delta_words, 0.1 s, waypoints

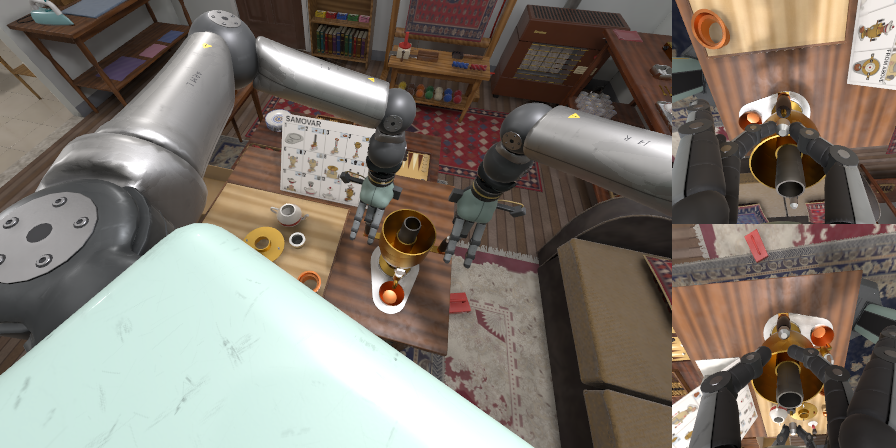R 308 585 352, -1 100 0, -27 -1 -96, 18, tips 0 -24 145, 23 102 130, 0 12 147, -23 102 129. L 100 604 408, 0 100 0, 43 0 90, 12, tips 0 14 144, 23 -87 141, 0 -15 146, -23 -78 145. Base. Head 35 58. Camera 873, 0 85 53, 100 0 0

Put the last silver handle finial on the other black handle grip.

R right 0 tipaway 0 close 9t500505500i500499500m500495500r500501499 L right 0 tipaway 0 close 12t500486494i500498499m500522490 B500500500 E499500
